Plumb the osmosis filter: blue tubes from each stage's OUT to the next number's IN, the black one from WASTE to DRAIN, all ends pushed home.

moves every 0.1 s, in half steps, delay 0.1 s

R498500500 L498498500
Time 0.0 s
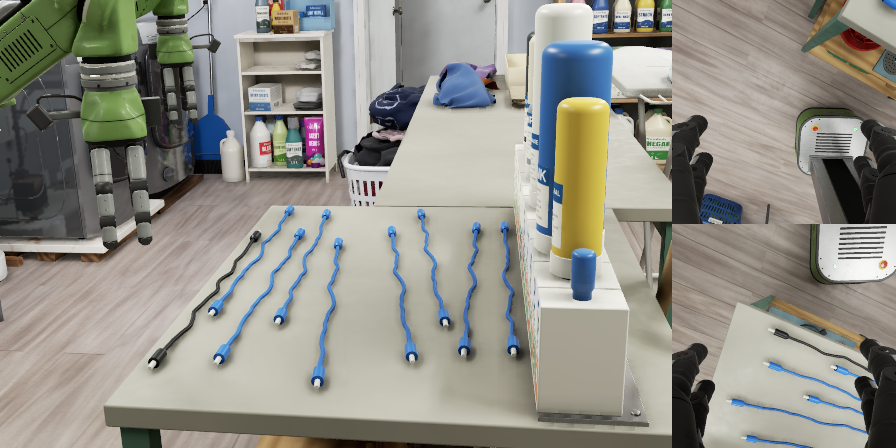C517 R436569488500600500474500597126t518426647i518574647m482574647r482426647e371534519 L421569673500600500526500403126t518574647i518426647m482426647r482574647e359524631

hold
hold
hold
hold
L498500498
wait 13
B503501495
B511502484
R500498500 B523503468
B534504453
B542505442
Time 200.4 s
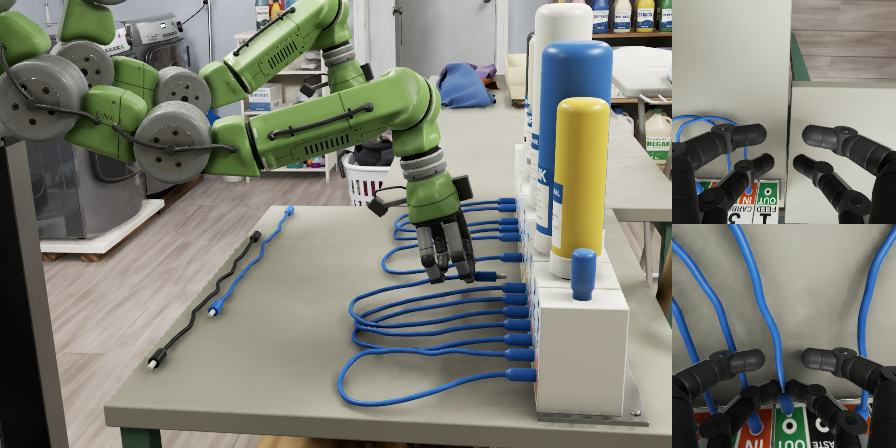C517 R538607530526596493524500597026t518479630i518521630m482508644r482490644e444555526 L512582650529596495517500598026t518521631i518479630m482484646r482516646e429555628

hold
R498498498500500500500
hold
hold
hold
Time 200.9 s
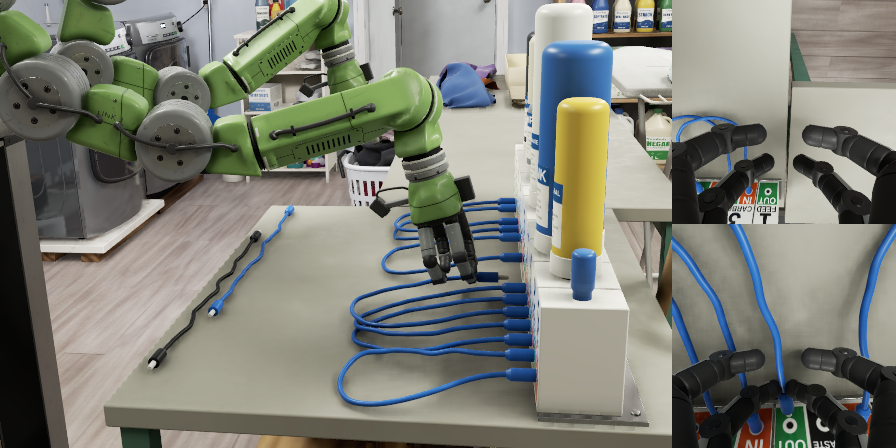C517 R538607530526596493524500597026t518479630i518521630m482508644r482490644e445554526 L512582650529596495517500598026t518521631i518479630m482484646r482516646e429555628

R496498498
hold
hold
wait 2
R504496498
R508494499500502500500
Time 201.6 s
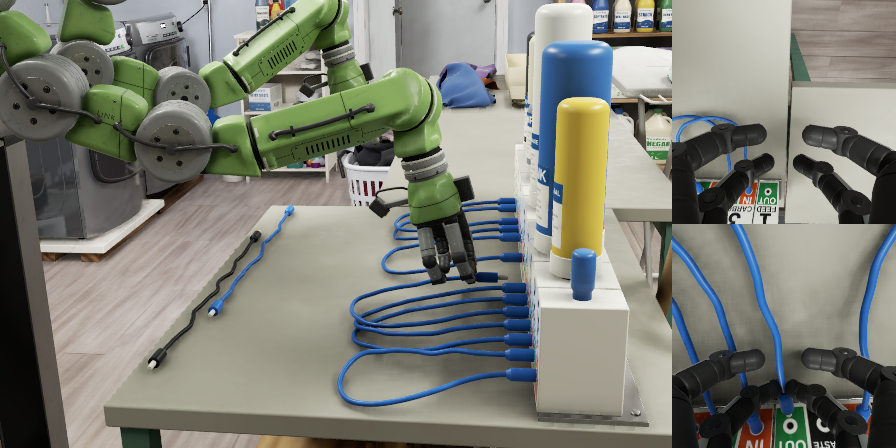C517 R538607530527596493524500597026t518479630i518521630m482508644r482490644e445555526 L512582650529596495517500598026t518521631i518479630m482484646r482516646e429555628

R514492499500504502500
R516492498502506502500
R514494499
R508500497
R506502495
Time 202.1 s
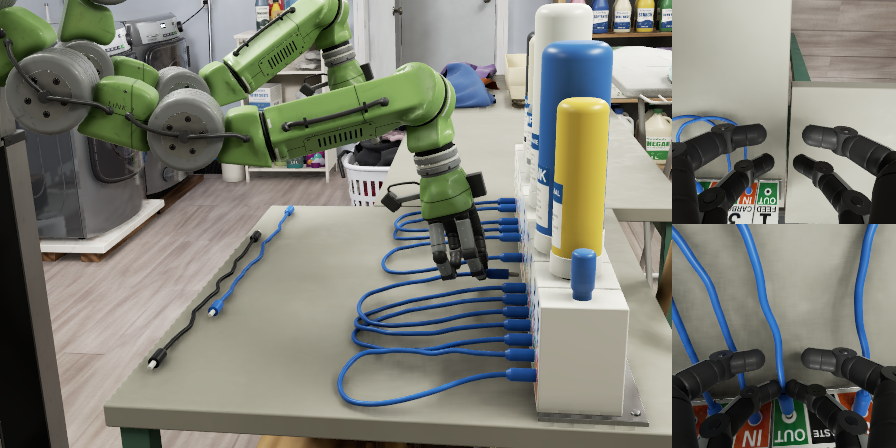C517 R542606530525597493527500596026t518479630i518521630m482508644r482490644e449551527 L512582650529596495517500598026t518521631i518479630m482484646r482516646e429555628

R506502495
R508500497
R510498497
R506498497
hold
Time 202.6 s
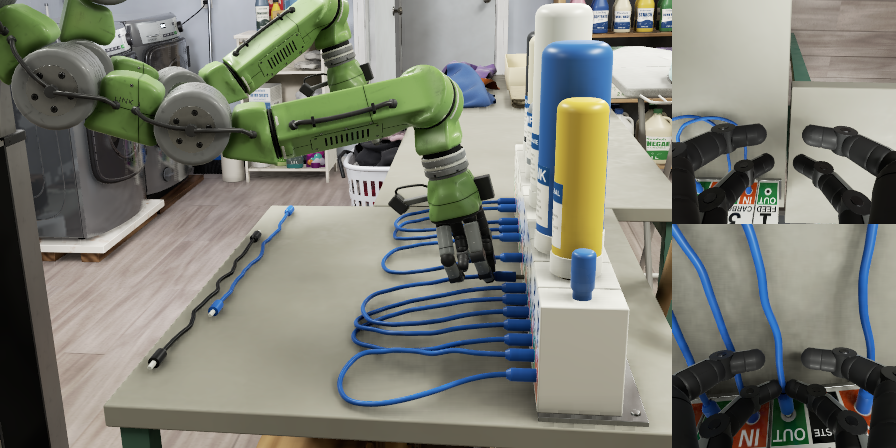C517 R545606529525597493527500596026t518479630i518521630m482508644r482490643e452549527 L512582650529596495517500598026t518521631i518479630m482484646r482516646e429555628

hold
hold
R508498497
R516496494
R525494493
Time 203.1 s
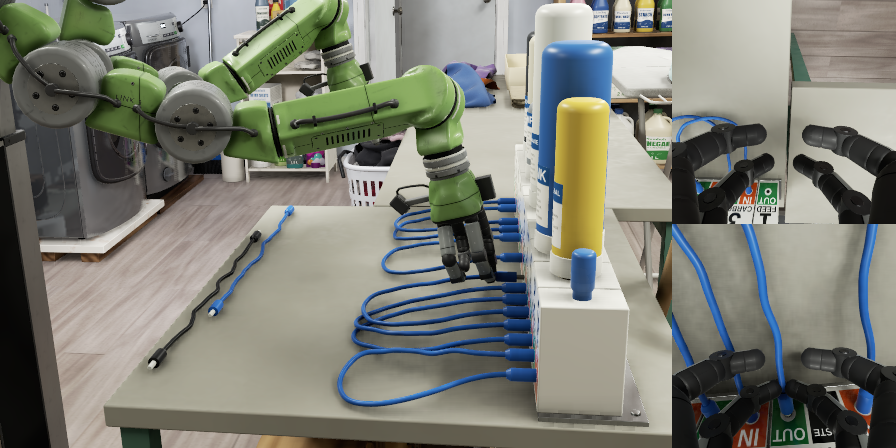C517 R545607529525597493527500596026t518479630i518521630m482508644r482490643e452548527 L512582650529596495517500598026t518521631i518479630m482484646r482516646e429555628

R529496493
R531492491
R533488489
R533488489
hold
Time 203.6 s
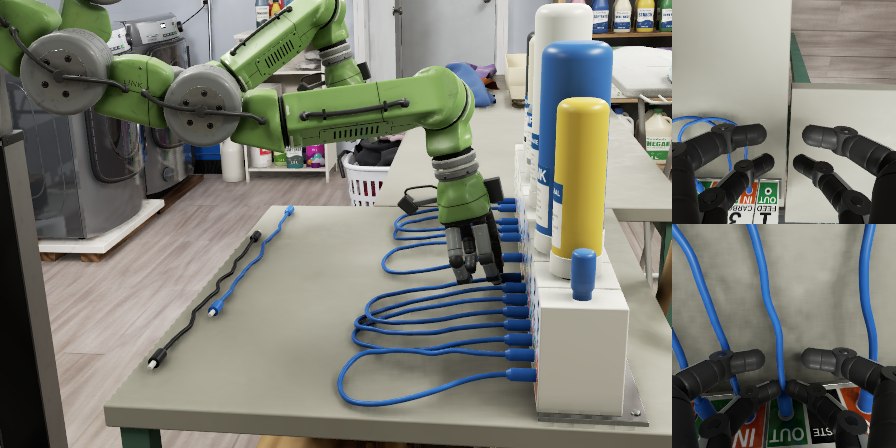C517 R547607529524597494527500596026t518479630i518521630m482508644r482489643e457543527 L511582651529595495517500598026t518521631i518479630m482484646r482516646e429555628

R517496490
R490508497
R478510500
R474510503
R476512502
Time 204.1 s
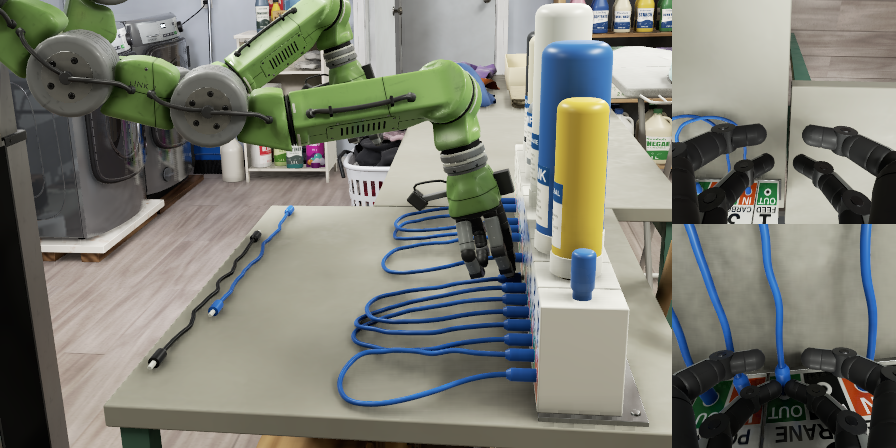C517 R551604528527596493527499596026t518479630i518521630m482507643r482490643e456544526 L512582650529596495517500598026t518521631i518479630m482484646r482516646e429555628

hold
hold
R496510496
hold
hold
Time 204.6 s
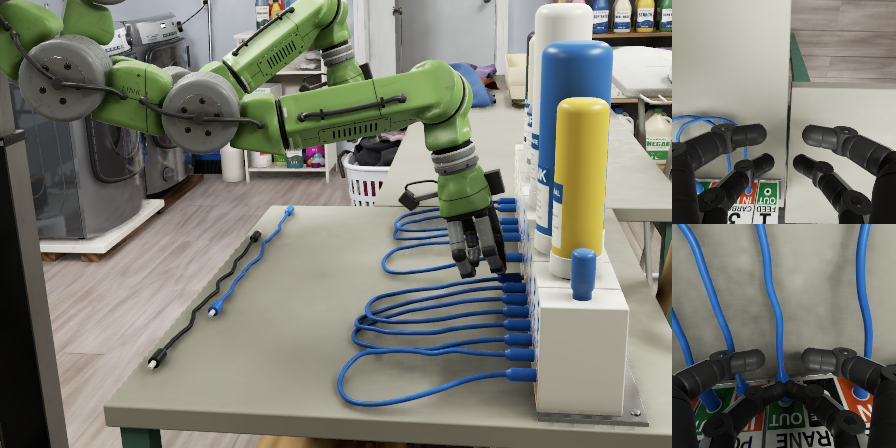C517 R548605529527596493527499596026t518479630i518521630m482506642r482495641e455546526 L512582650529596495517500598026t518521631i518479630m482484646r482516646e429555628

hold
R498500498500500500500
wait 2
R498500498
hold
Rm500511504r500489505
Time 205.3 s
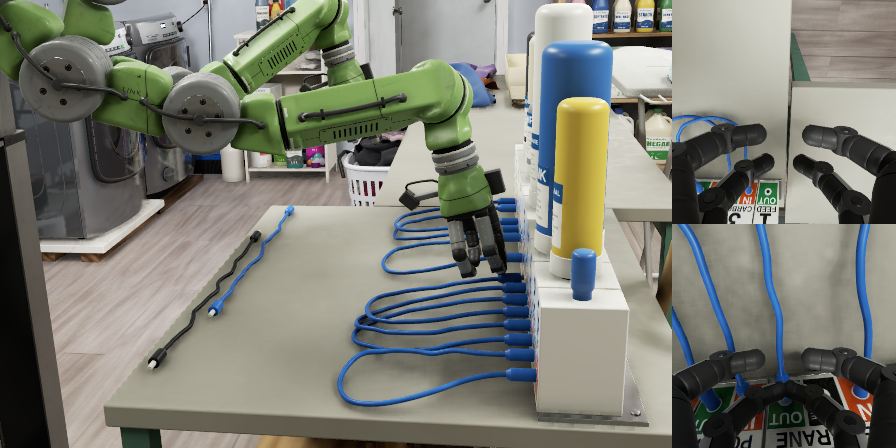C517 R548604529527596493527499596026t518479630i518521630m482505642r482495641e454546527 L512582650529596495517500598026t518521631i518479630m482484646r482516646e429555628

hold
Rr500488506
Rr500482507
Rr500492503
Rr500499500
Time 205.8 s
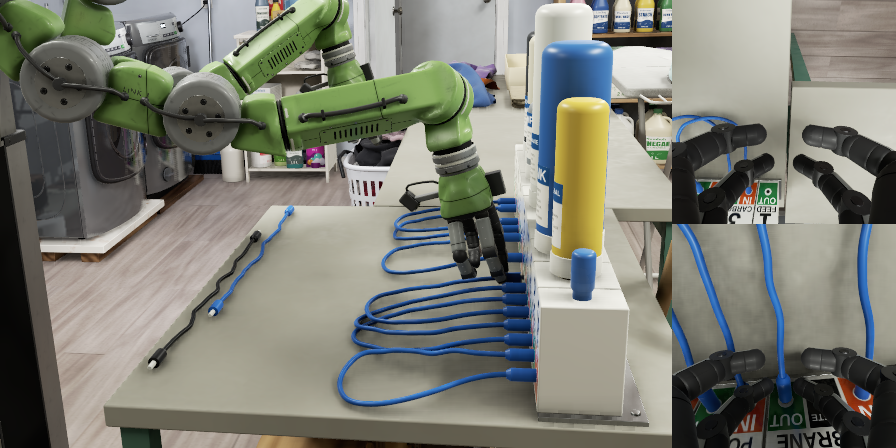C517 R548605529526596493527500596026t518479630i518521630m482516646r482480648e455546527 L512582650529596495517500598026t518521631i518479630m482484646r482516646e429555628

Rr500505498
hold
Rr500503499
hold
hold
R486504497500488500500
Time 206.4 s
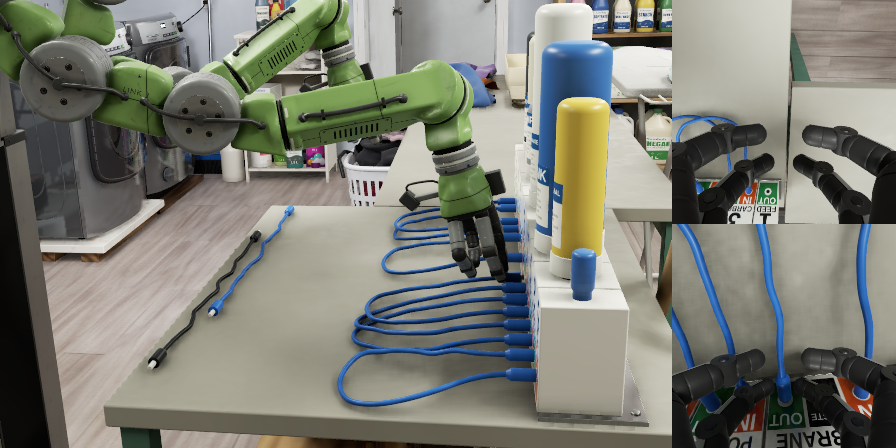C517 R548605529526596493527500596026t518479630i518521630m482516646r482483647e455546527 L512582650529596495517500598026t518521631i518479630m482484646r482516646e429555628

R476510496500478500500
R479508496500484500500
hold
hold
R498500500
